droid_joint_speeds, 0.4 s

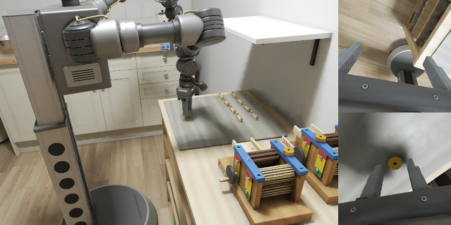R joints 94 10 -118 105 -63 -3 47, 456 -93 46, 0 0 -100, -69 -72 0, 41. L joints 118 34 -125 97 -69 21 149, 551 311 220, 0 0 -100, 0 -100 0, 110. Torso joints 742. Base. Camera 68 -1049 575, 27 85 -46, 95 -32 -5

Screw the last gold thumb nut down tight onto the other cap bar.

[-0.08, -0.01, -0.03, -0.06, 0.03, -0.06, -0.04, 0.62, 0.00, 0.00, 0.00, 0.00, 0.00, 0.00, 0.00, 0.00, 0.000, 0.000, 0.000, 0.000]
